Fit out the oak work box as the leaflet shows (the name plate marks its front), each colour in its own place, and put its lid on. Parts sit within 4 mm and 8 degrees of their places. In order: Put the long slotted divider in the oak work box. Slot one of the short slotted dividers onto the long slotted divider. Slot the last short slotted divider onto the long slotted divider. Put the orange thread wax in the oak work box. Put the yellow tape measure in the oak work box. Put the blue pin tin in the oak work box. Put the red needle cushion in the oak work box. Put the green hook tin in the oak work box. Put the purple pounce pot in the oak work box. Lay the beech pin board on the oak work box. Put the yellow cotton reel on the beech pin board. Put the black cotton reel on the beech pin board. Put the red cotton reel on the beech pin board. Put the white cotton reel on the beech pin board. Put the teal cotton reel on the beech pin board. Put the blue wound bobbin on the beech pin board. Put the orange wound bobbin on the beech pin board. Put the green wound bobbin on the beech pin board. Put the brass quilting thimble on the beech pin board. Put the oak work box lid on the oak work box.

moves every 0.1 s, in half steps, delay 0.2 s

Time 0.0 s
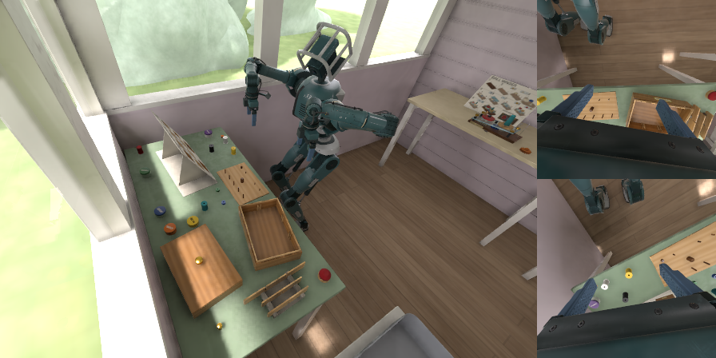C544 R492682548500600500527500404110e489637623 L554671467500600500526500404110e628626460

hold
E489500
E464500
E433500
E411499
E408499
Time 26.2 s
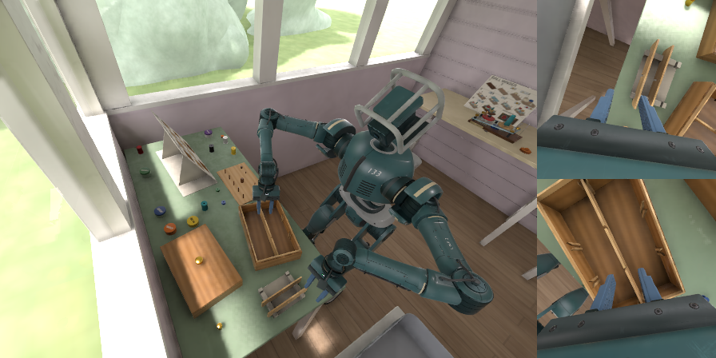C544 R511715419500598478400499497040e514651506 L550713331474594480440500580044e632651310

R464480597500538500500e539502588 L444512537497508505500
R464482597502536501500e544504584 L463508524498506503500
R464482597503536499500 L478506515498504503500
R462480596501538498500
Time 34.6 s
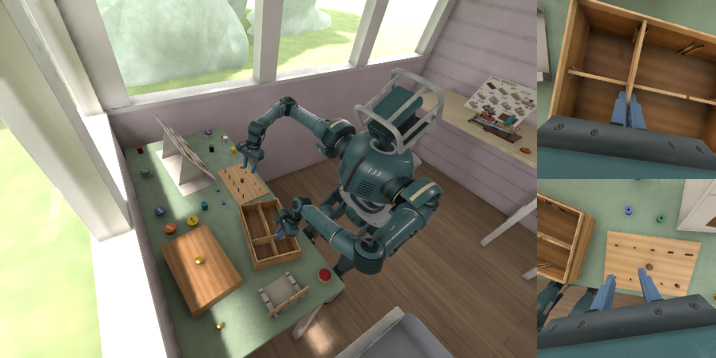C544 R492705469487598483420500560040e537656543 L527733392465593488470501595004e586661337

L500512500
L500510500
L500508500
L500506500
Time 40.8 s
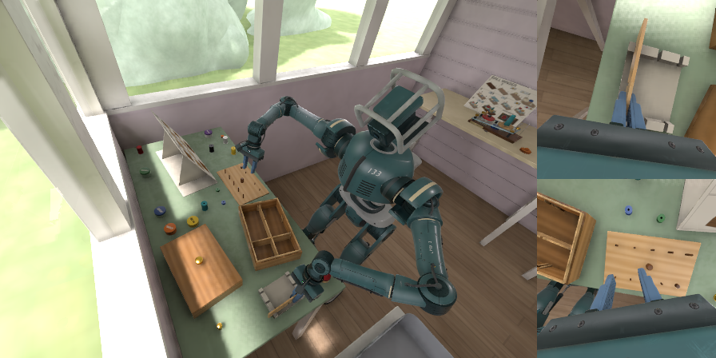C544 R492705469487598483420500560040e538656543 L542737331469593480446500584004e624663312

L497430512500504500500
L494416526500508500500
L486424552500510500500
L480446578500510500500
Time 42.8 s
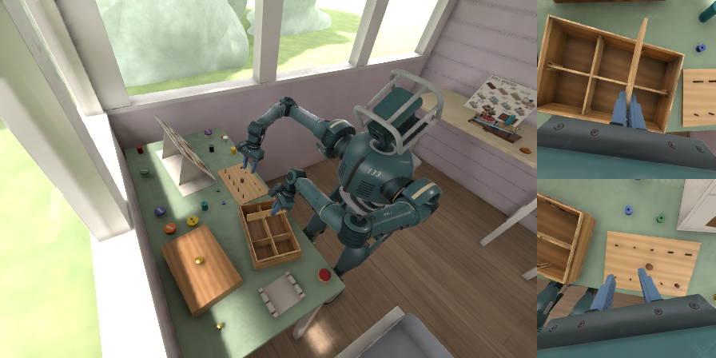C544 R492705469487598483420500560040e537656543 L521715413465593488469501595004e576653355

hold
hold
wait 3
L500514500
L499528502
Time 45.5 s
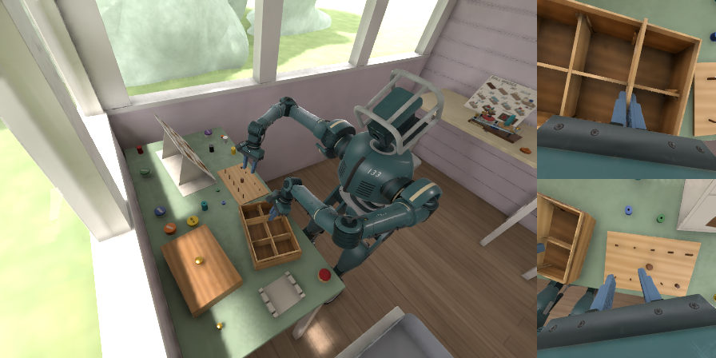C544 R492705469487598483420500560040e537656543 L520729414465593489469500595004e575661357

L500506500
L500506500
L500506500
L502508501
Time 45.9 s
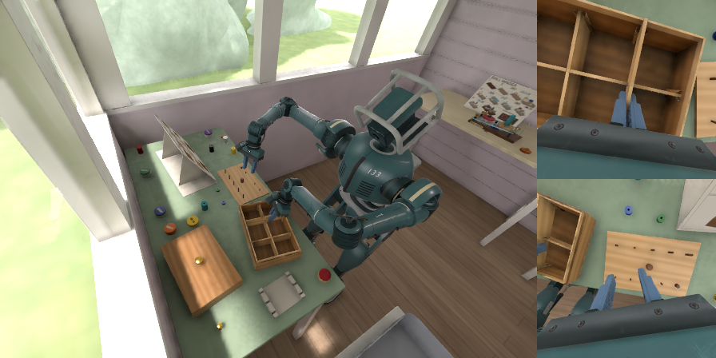C544 R492705469487598483420500560040e537656543 L520731414465593489469500595004e575662357

L502514501
L500500500
hold
hold
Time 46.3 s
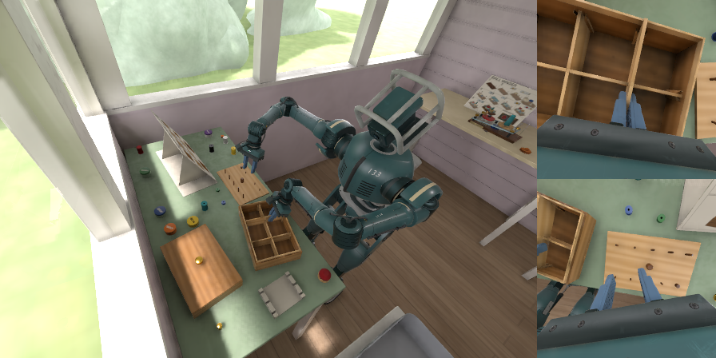C544 R492705469487598483420500560040e537656543 L520731414464593488469500595004e575662357

hold
hold
hold
L502494501
L502488501499500502500
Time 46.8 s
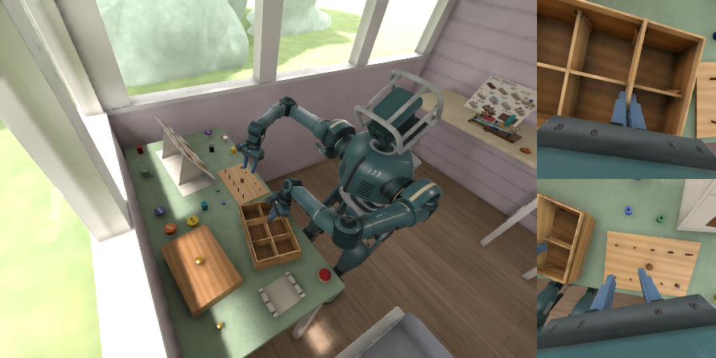C544 R492705469487598483420500560040e537656543 L520731414465593489469500595004e575662357

L499488502
hold
hold
hold
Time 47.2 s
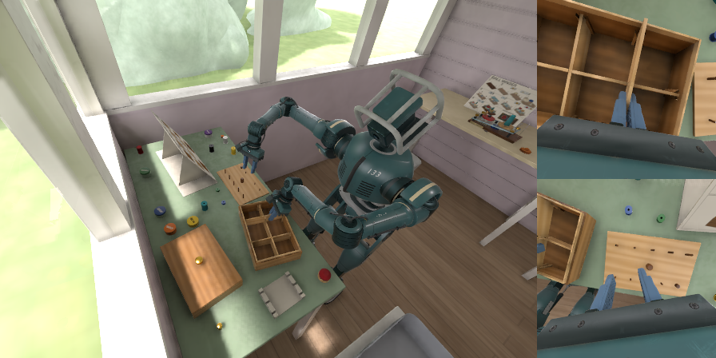C544 R492705469487598483420500560040e537656543 L520729415464593488469501595004e575661357

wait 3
L500502500
L500504500
L500506500
L500506500
L500506500
L500506500
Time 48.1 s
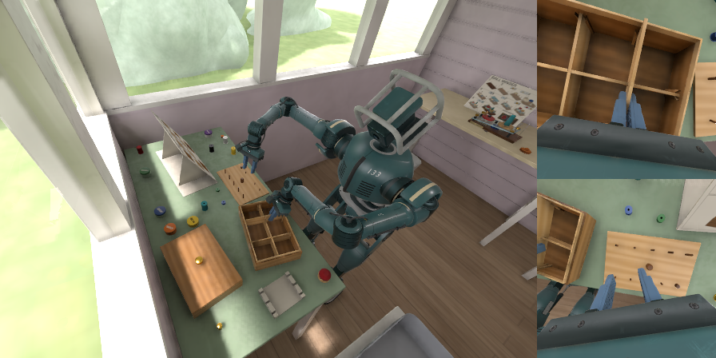C544 R492705469487598483420500560040e537656543 L520730415464593488469500595004e575661357

L500506500
L500506500
L500508500
L500510500
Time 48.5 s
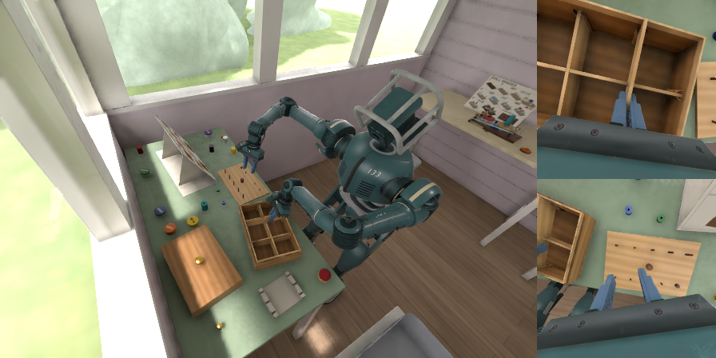C544 R492705469487598483420500560040e537656543 L520731415464593488469500595004e575662357

L500512500
L500512500
L500510500
L500510500
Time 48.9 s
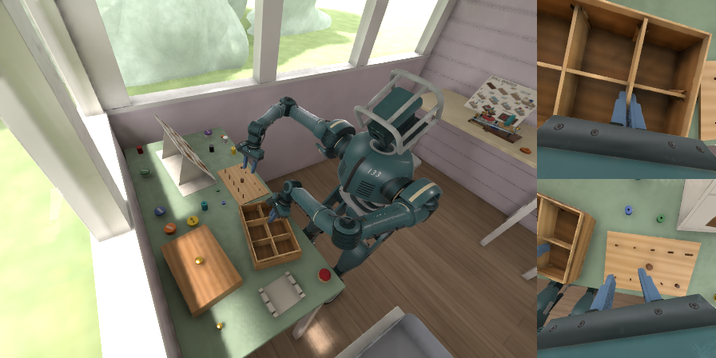C544 R492705469487598483420500560040e537656543 L520733415464593488469500595004e574663357

L500510500
L500510500
hold
L500502500
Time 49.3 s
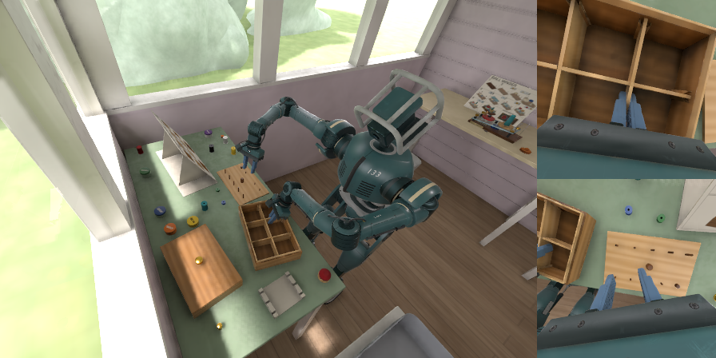C544 R492705469487598483420500560040e537656543 L520736415464593488469500595004e574665357

hold
hold
L500500500500500500516
L500496500
L500480500
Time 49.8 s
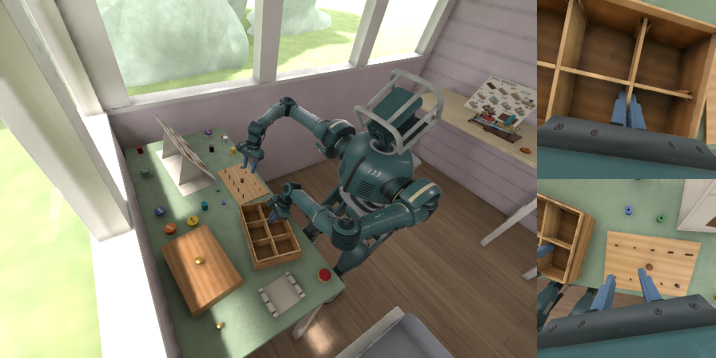C544 R492705469487598483420500560040e537656543 L520736415464593488469500595008e574665358

L500462500
L500448500
L502440501
L501450498
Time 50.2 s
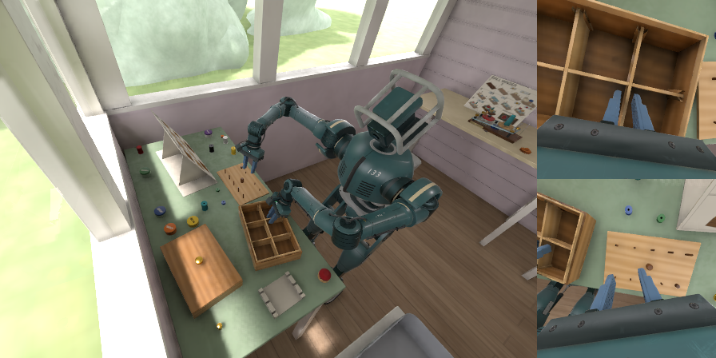C544 R492705469487598483420500560040e537656543 L520729415464593488469500595020e575661357

L500466500
L500484500
L500496500
hold
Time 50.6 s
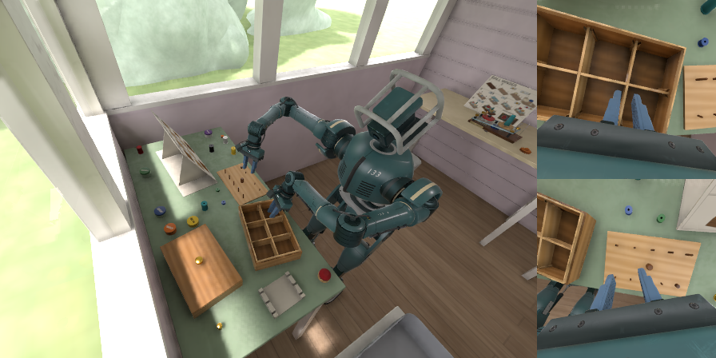C544 R492705469487598483420500560040e537656543 L520720415464593488469500595020e575657356

hold
L505502503503498495480
L511502504504500489500
L515502506505500484500
L515504506505500484500
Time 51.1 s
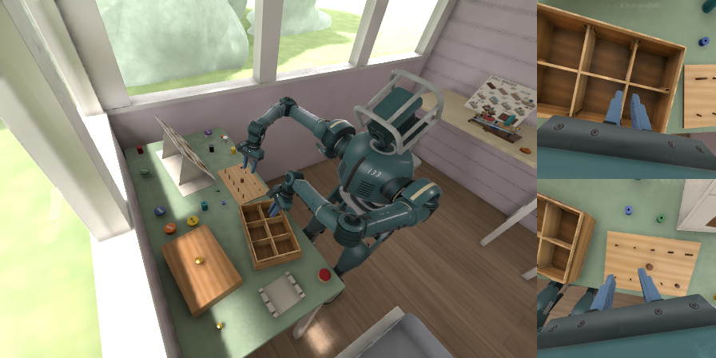C544 R492705469487598483420500560040e537656543 L521721415467594489469500595011e575657356

L517504507505500484500
L518502506506500482500
L516502505506500482500
L517502507506500485500
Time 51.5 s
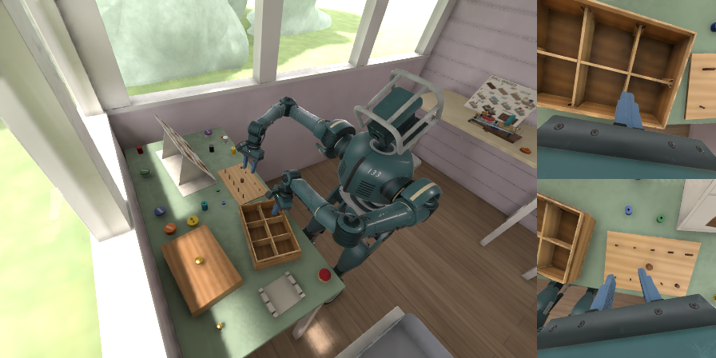C544 R492705469487598483420500560040e537656543 L525721416479597493469500595000e575658356

L517502507506500485500
L515502506506500482500
L515504506505500484500
L513506505504500486500
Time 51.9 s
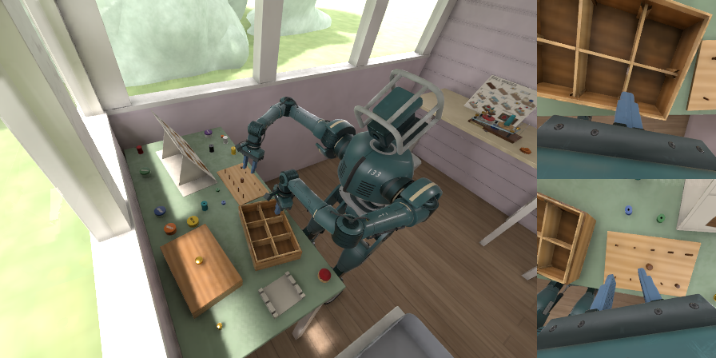C544 R492705469487598483420500560040e537656543 L528722418491600497469500595000e575660357

L510510503
L503516502502500497500
L502512501
L500504500
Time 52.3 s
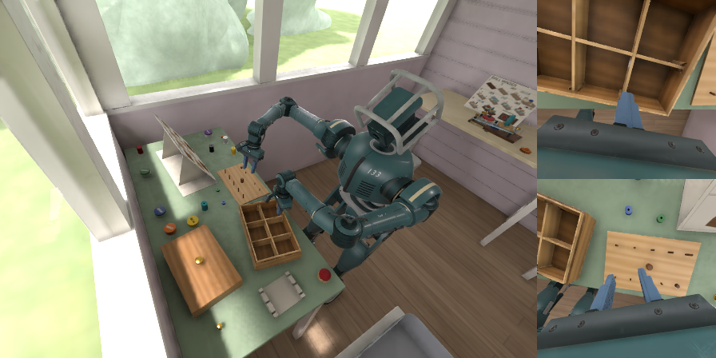C544 R492705469487598483420500560040e537656543 L531723419500600500469500595000e574662358

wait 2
L498502499
L498504499
L500508500
L500510500
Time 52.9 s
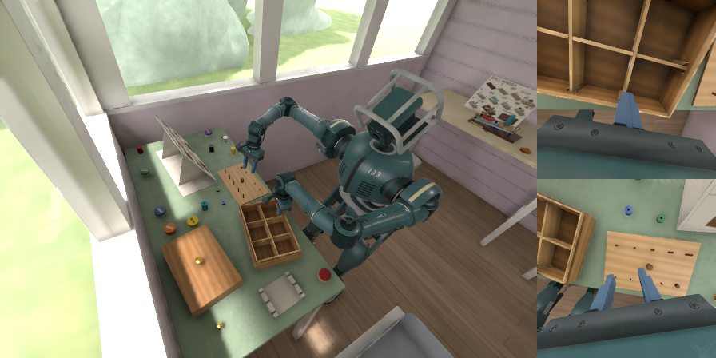C544 R492705469487598483420500560040e537656543 L531725419500600500469500595000e574663358

L500510500
L500510500
L500510500
L500510500
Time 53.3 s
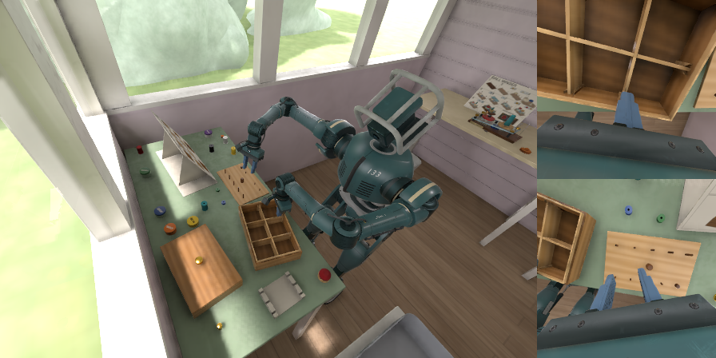C544 R492705469487598483420500560040e537656543 L531727419500600500469500595000e574665358

L500508500
hold
hold
hold
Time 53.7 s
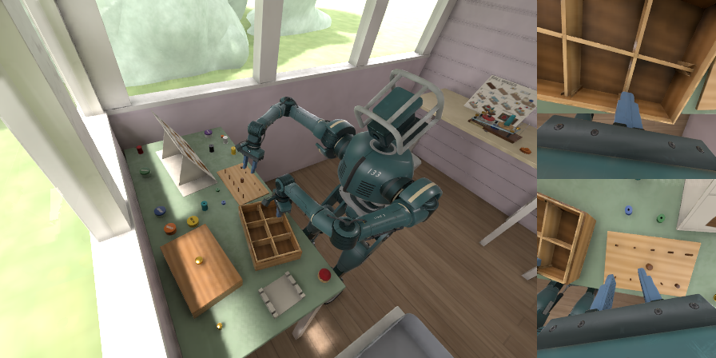C544 R492705469487598483420500560040e537656543 L531728419500600500469500595000e574665358

R499500497500500500524 L500500500
R490504485 L500484500
R479508469499502502500 L501464498500498500540
R468514449496502502500 L505460487500496500500
R457518431495504504500 L514466471500494500500
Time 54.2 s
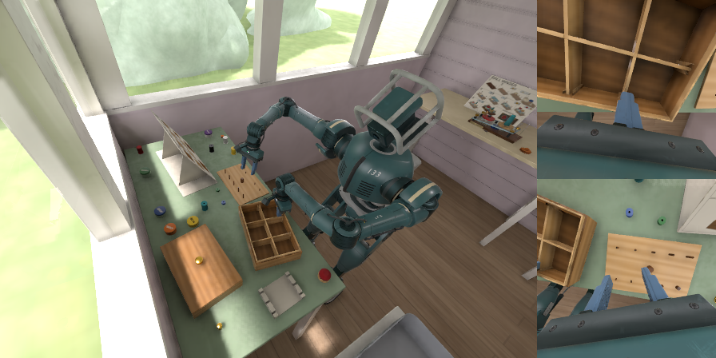C544 R490706465486598483420500560061e535655540 L531725419500600500468500595000e574663358

R451520421495504504500 L528472444500490500500
R451522418495504504500 L541476422500488500500
R449522417495504504500 L546482409501488498500
R448520419494504506500e458494422 L548488405499488497500
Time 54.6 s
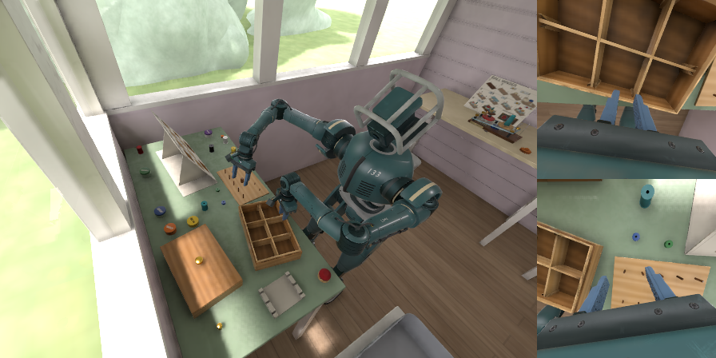C544 R480711449484597480422500562064e523654527 L537718407500600500462500592035e580659346

R448520419494504506500 L548488405498488499500
R450520420494504506500 L548488405500488500500
R451520418495504504500 L548488405501488498500
R449520417495504504500 L549488404499486497500e582488439
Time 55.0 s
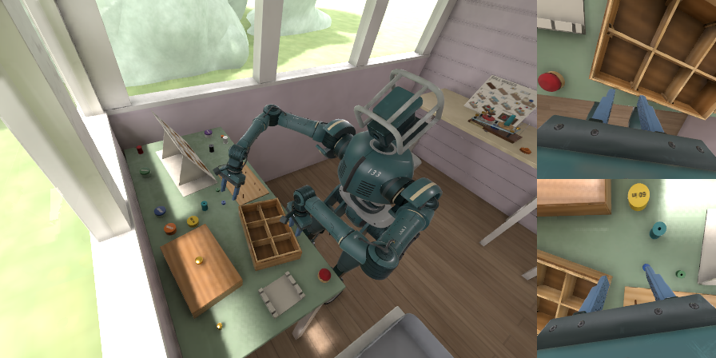C544 R469716430480595477424500565064e515654509 L547715386500600500453499588040e595658328

R448520419494504506500 L548488405498486499500e584484447
R449520421496502507500 L548488405498488499500
R455516430497502505500 L548488405500488500500
R462514438495504504500 L548488405500488500500
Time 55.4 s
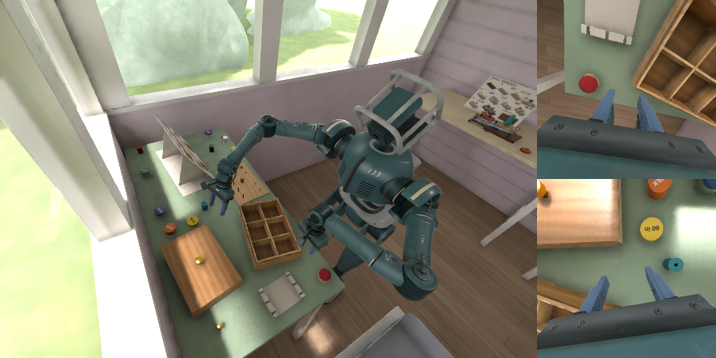C544 R459720414478594474425500567064e512657494 L557713368500600500445500584040e609656318

R472510456 L548488405498488499500
R483506474498500503500 L548488405498488499500
R490502489 L548488405501488498500
L548488405500486500500
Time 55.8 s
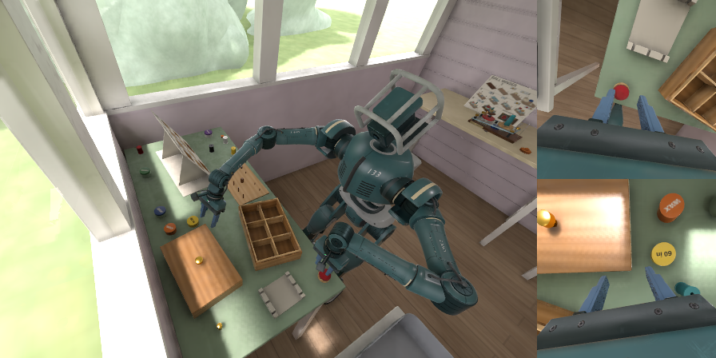C544 R452723402475593473426500568064e512661476 L569710344500600500437500578040e636656309

L548488405498486499500
L548488405498488499500
L543488414500490500500
L538490427500490500500
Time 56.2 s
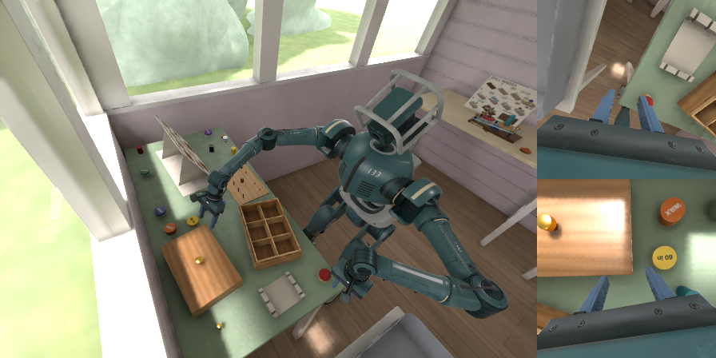C544 R451723402475593472426500567064e512661475 L579707326500600501430500572040e650657308

L527494446498492499500
L517496466498496499500
L509498484
hold
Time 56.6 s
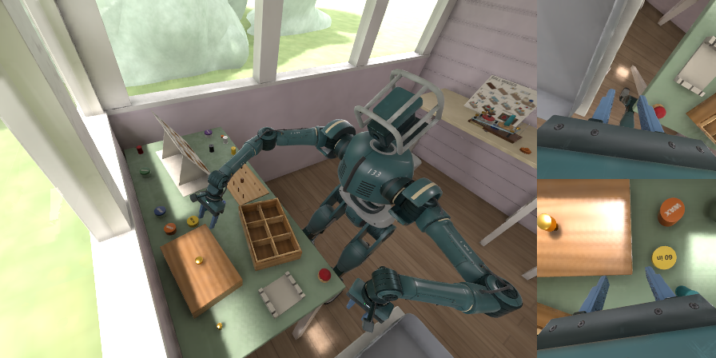C544 R451723402474593472426500568064e512661476 L586705312500600501426500567040e660657310

hold
L498500499
hold
L500500500 B501500500
B507496500
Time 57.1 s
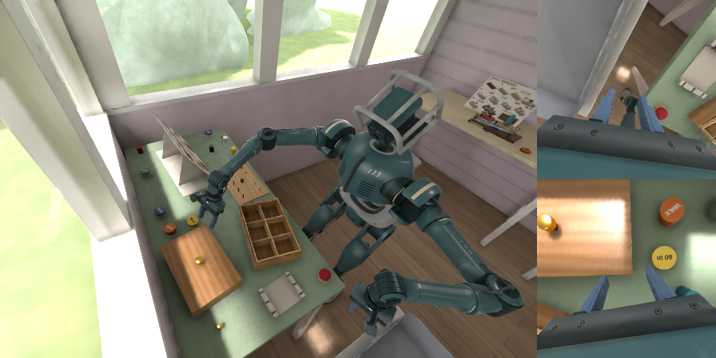C544 R451723402474593472426500568064e512661476 L587705310500600500426500567040e661657310

B519488500
B531481500
B541475500
B547472500
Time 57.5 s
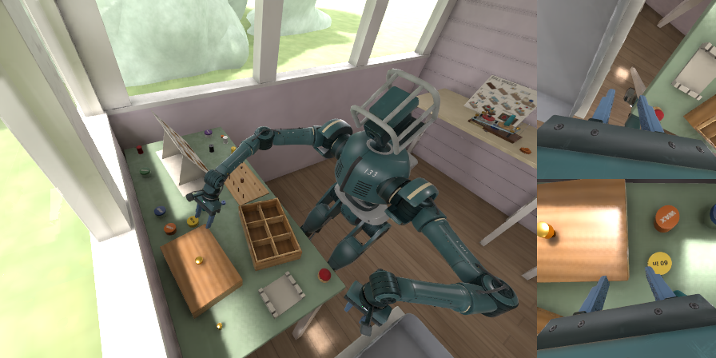C544 R445722402474593472426499567064e507661476 L581705310500600500426500567040e657657310

B548471500
B544473500
B537478500
B526485500
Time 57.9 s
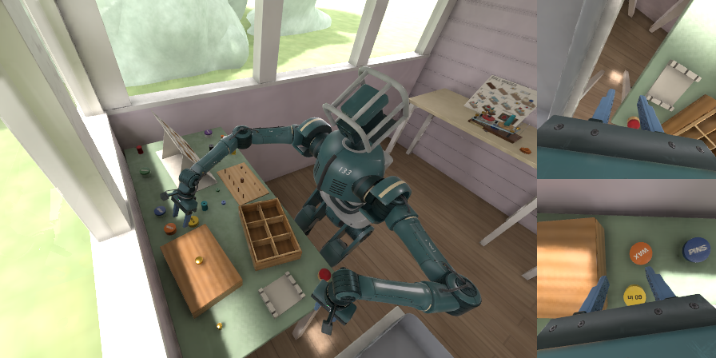C544 R418723402475593472426500568064e479661476 L554705311501600500426500567040e628657310

B513492500
hold
hold
hold
